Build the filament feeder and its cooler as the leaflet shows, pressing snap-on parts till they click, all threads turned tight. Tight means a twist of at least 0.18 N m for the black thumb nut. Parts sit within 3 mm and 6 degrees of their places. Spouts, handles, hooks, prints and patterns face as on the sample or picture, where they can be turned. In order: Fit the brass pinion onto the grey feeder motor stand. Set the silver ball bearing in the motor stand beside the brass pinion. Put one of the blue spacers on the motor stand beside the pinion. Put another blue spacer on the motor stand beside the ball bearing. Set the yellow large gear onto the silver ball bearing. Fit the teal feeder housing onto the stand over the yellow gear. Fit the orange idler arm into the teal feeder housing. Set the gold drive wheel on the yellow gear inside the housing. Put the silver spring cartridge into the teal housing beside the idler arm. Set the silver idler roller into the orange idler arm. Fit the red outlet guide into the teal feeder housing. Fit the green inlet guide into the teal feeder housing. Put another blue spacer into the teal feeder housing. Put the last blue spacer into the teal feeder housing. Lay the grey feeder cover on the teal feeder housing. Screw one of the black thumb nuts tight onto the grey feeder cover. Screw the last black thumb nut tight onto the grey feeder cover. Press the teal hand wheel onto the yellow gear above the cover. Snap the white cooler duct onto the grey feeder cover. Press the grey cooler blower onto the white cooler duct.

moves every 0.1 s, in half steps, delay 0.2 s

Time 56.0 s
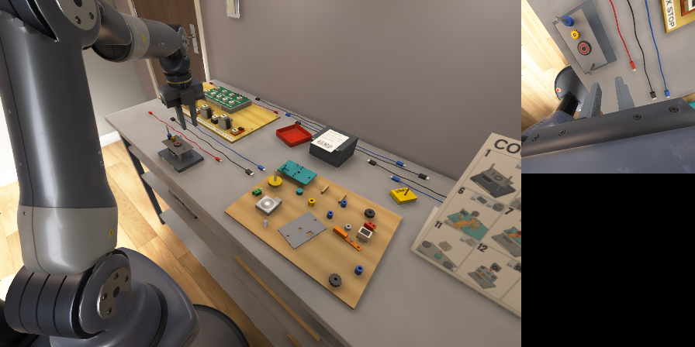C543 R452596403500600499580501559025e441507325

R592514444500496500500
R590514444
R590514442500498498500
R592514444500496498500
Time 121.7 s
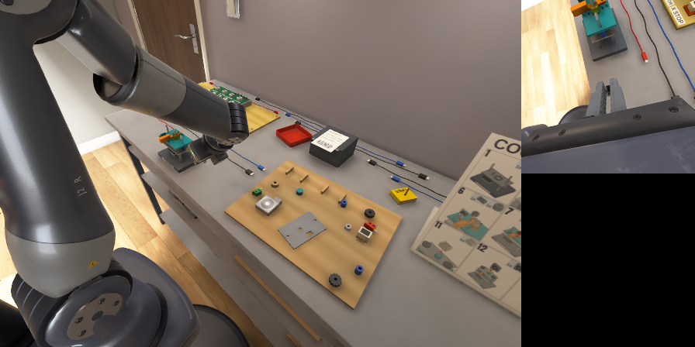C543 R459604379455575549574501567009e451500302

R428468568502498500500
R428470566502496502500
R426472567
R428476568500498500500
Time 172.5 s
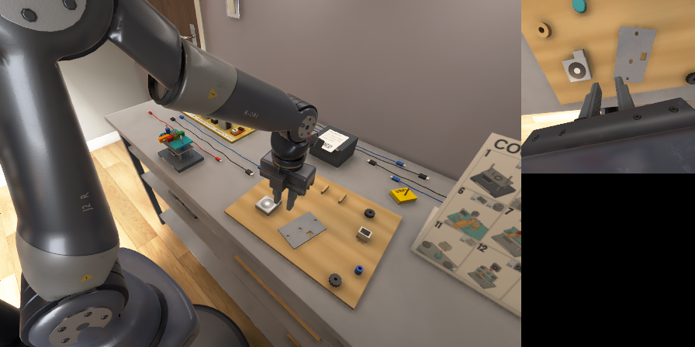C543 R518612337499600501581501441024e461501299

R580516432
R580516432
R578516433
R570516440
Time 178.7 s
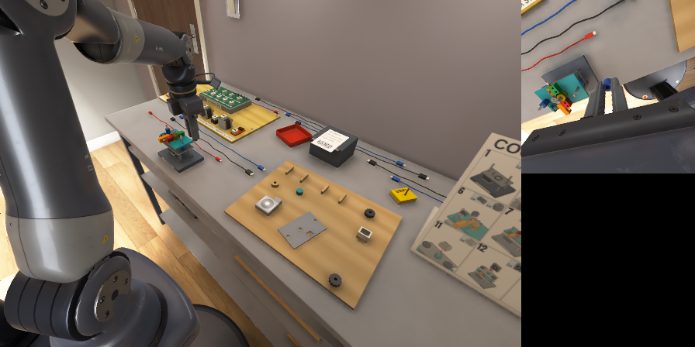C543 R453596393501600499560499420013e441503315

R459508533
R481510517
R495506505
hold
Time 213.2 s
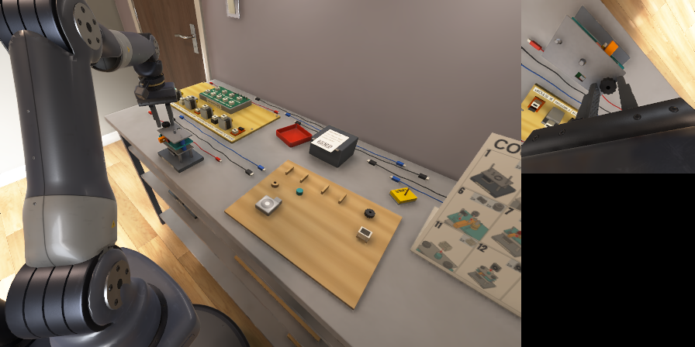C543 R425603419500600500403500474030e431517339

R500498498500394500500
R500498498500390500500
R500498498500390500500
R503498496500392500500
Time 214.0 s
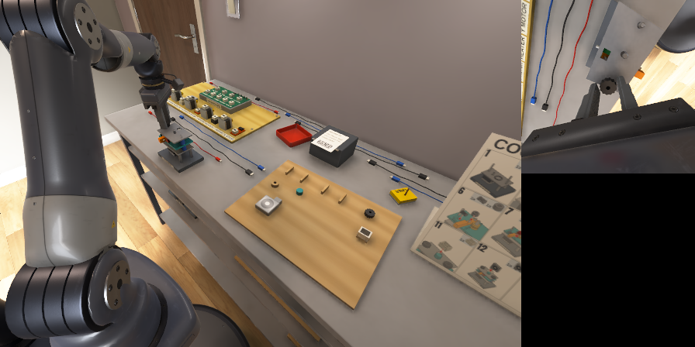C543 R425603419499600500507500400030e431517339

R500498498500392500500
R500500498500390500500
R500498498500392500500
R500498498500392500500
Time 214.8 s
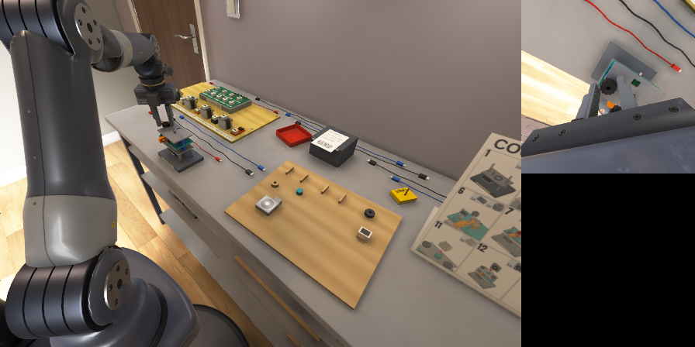C543 R425603419500600500599500515030e431517339

R502498498500392500500
R500498498500392500500
R500500498500392500500
R500500498502390500500
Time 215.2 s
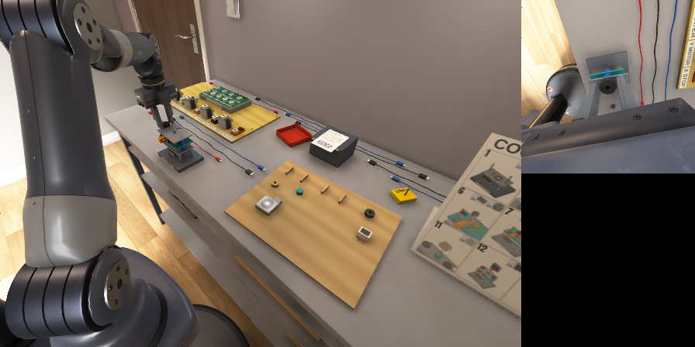C543 R425603419500600500555500584030e431517339

R500498498502392498500
R500496498500392498500
R500498498500390500500
R500500498500392500500
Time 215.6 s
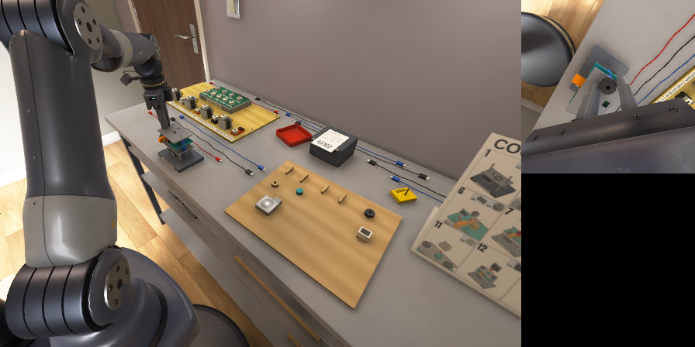C543 R425603419500600500476500597030e431517339

R501498496500392500500
R500498498500398500500
R502498498502436500500
hold
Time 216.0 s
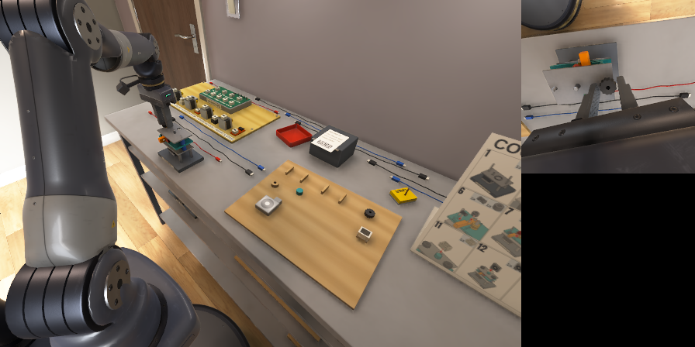C543 R425603419500600500412500548030e431517339

R500498498
R500498498500500500488
hold
hold
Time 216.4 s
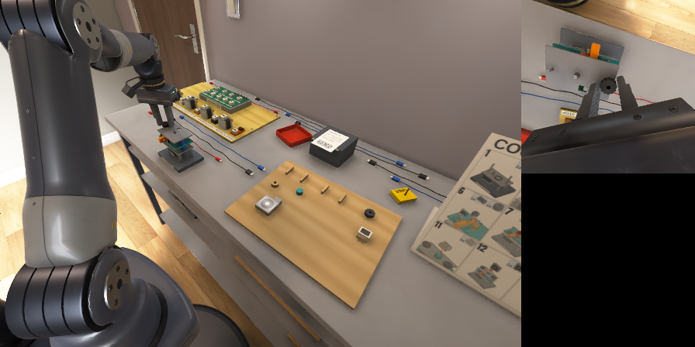C543 R425603419500600501402500522030e431517339

hold
hold
hold
R500498498500546500500
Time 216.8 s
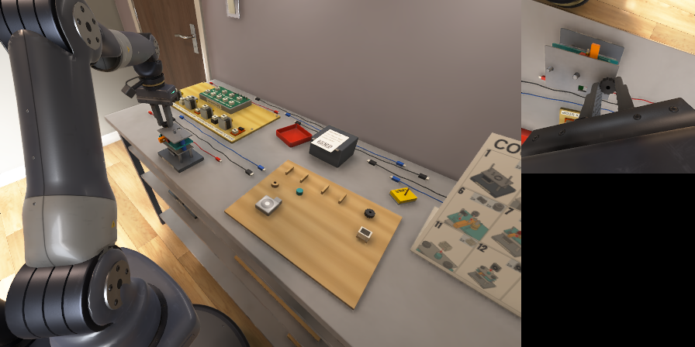C543 R425603419500600500402500522023e431517339

R500498498500592500500
R500498498500608500500
R500498498500610500500
R500500498500610502500
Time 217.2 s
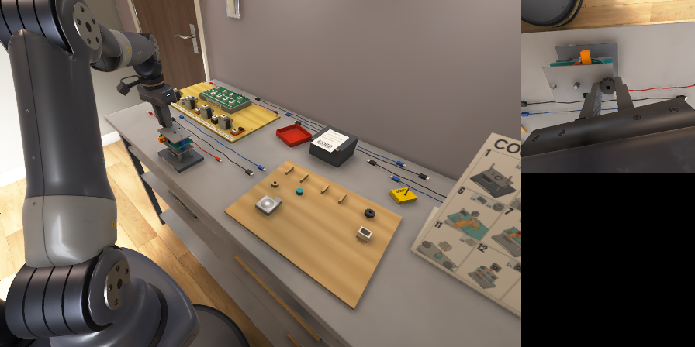C543 R425603419500600500421500561023e431517339

R500500498500610502500
R500500498500608500500
R500500498500608500500
R500500498500610500500
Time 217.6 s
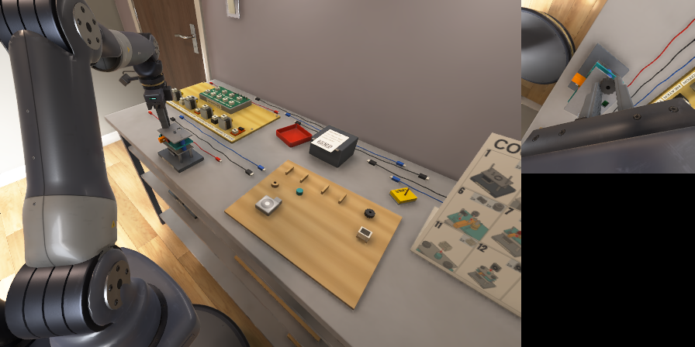C543 R425603419500600500492500600023e431517339

R500500498500610502500
R500500498500610502500
R500500498500610502500
R500500498500608500500
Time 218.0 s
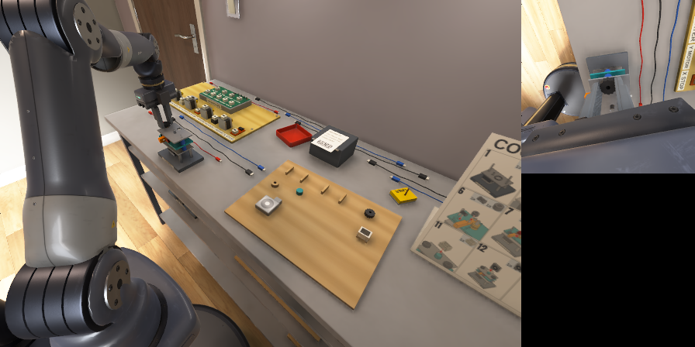C543 R425603419500600500568500573023e431517339

R500500498500608500500
R500500498500608502500
R500500498500608502500
R500500498500608500500
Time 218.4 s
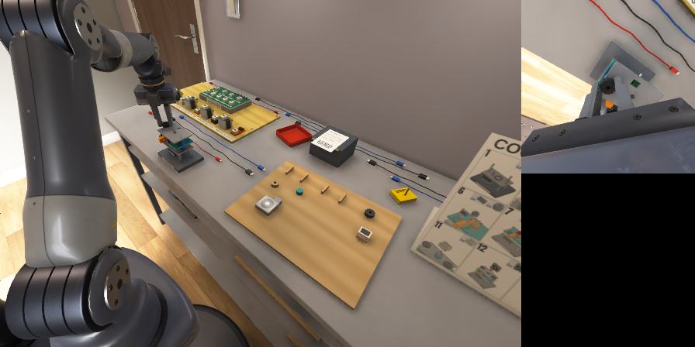C543 R425603419500600500600500499023e431517339

R500500498502608500500
R500500498502608500500
R500500498500610502500
R500500498500610502500
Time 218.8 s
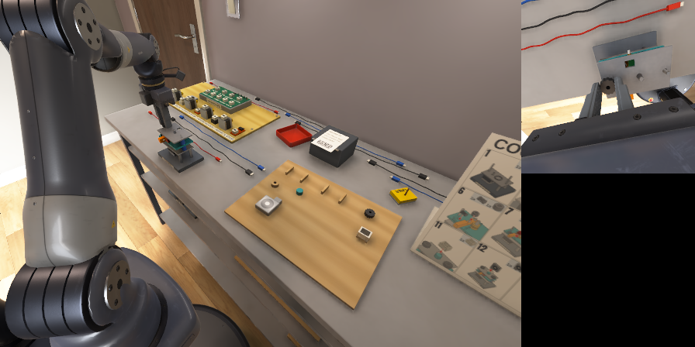C543 R425603419500600500567500426023e431517339

R500500498502610500500
R500500498502610500500
R500500498500608502500
R500500498500610502500
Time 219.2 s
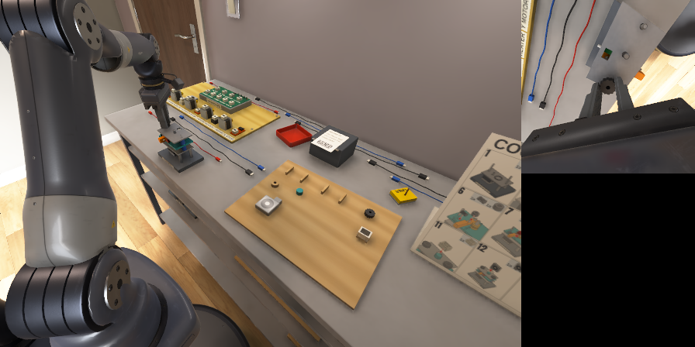C543 R425603419500600500490500400023e431517339

R500500498500610500500
R500500498500608500500
R500500498500602500510
R500500498500564500508
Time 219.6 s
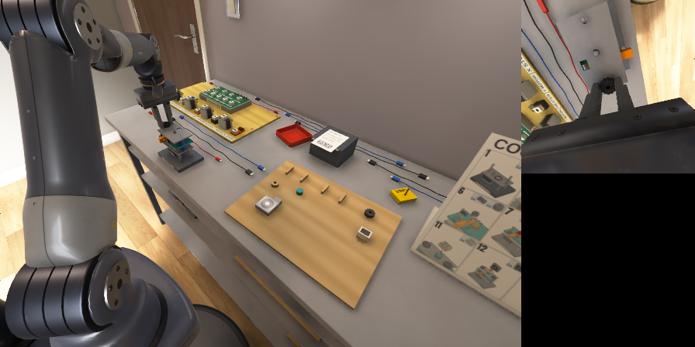C543 R425603419500600500420500440023e431517339

hold
hold
R502496498502492500500
R500498498502454500500
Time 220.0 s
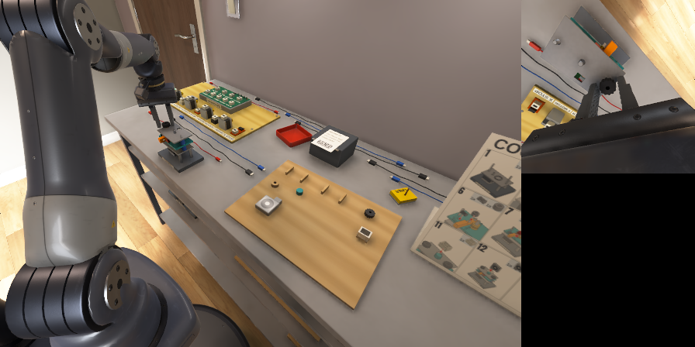C543 R425603419500600500403500474031e431517339

R500498498500414500500
R500498498500394500500
R500498498500392500500
R500498498500390500500
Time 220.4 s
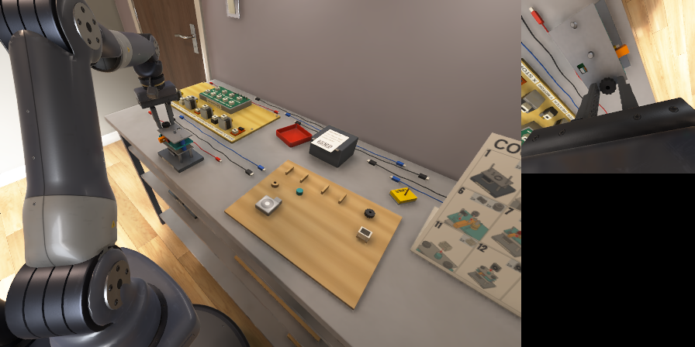C543 R425603419500600500424500436031e431517339

R500498498500390500500
R503498496502392500500
R503498496502392500500
R500498498500392498500
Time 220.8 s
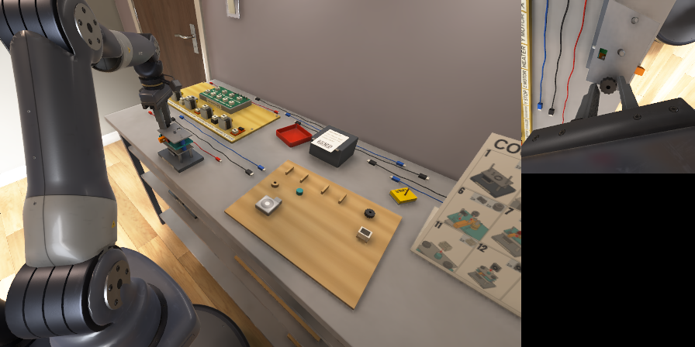C543 R425603419499600500496500400031e431517339

R500500498500392498500
R500500498500390500500
R500498498500390500500
R500498498500392500500
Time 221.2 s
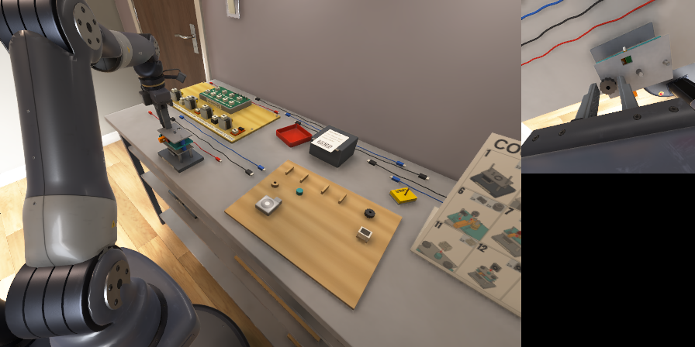C543 R425603419500600500571500429031e431517339

R500498498500392500500
R500498498500390500500
R500498498500392498500
R501498496502390498500
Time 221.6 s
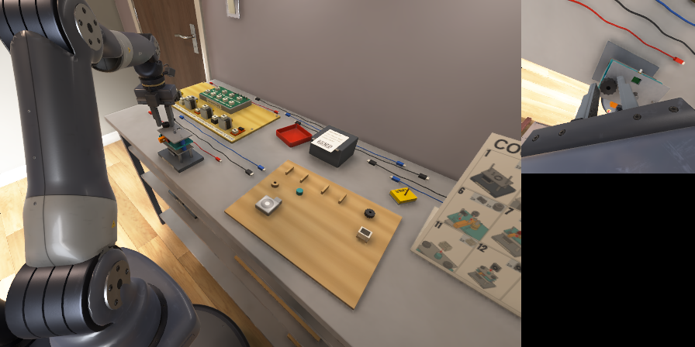C543 R425603419499600500600501504031e431517339

R501498496500392500500
R502498498500392500500
R502500500500390500500
R500498498500390500500
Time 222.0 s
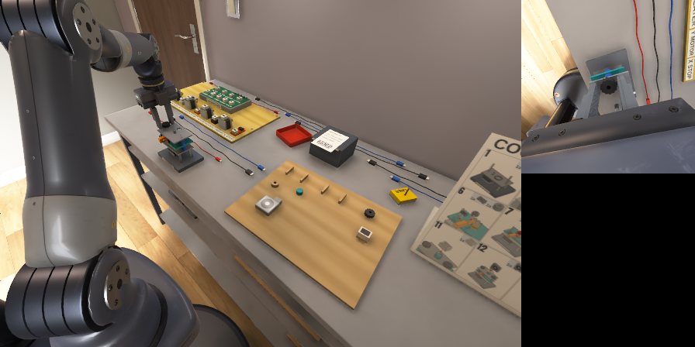C543 R425603419500600500565500576031e431517339

R500498498500392500500
R500498498502392500500
R501498496502392498500
R501498496500392498500
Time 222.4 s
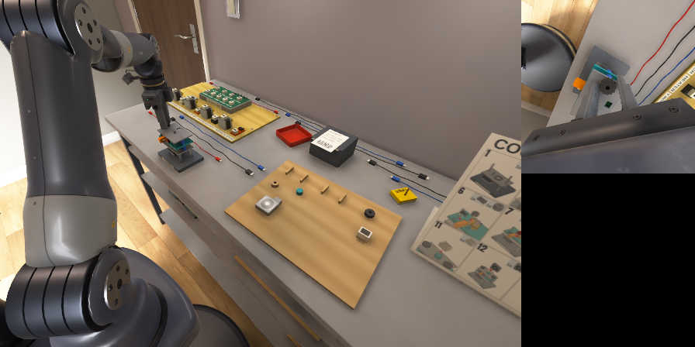C543 R425603420500600500487500599031e431517339

R500498498500390500500
R500500500500392500500
R500498498500398500500
R500498498500436500500
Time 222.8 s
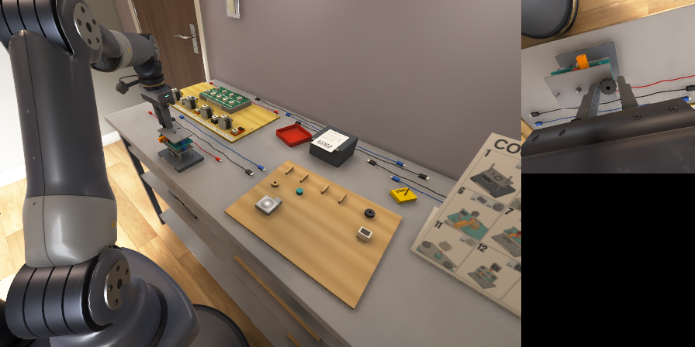C543 R425603419500600500418500558031e431517339

R502498498502478500500
hold
R500498498500502500488
hold
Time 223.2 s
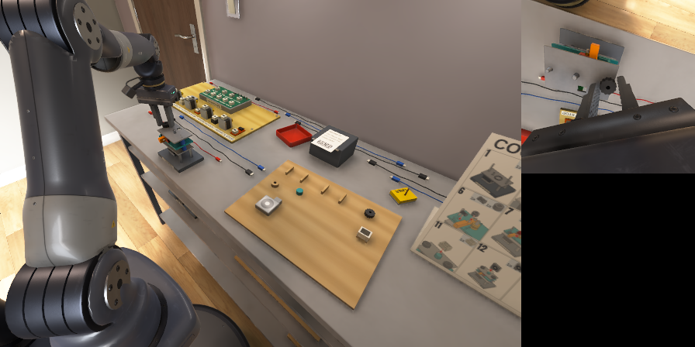C543 R425603419500600501402500522031e431517339

R500498498500500500500
hold
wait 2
R500498498500546500500
R500498498500592500500
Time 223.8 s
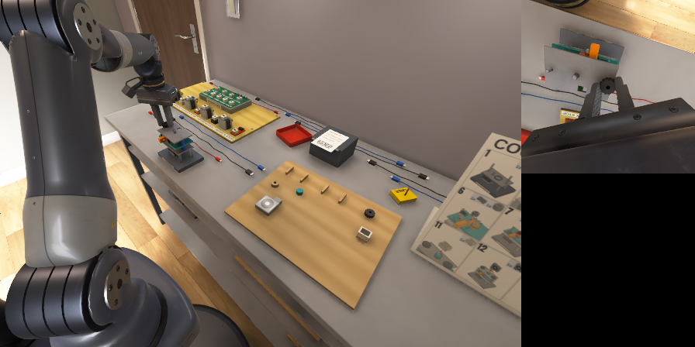C543 R425603419500600500403500523024e431517339

R500498498500606500500
R500498498500608500500
R500498498500608500500
R500500498500608500500
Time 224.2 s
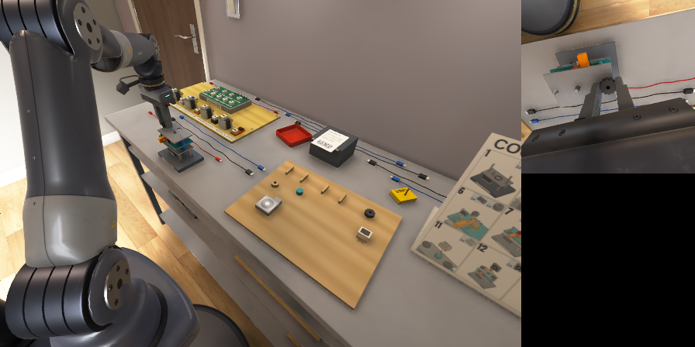C543 R425603419500600500429500570024e431517339

R500500498500610500500
R500500498502610500500
R500500498502608502500
R500498498500608502500
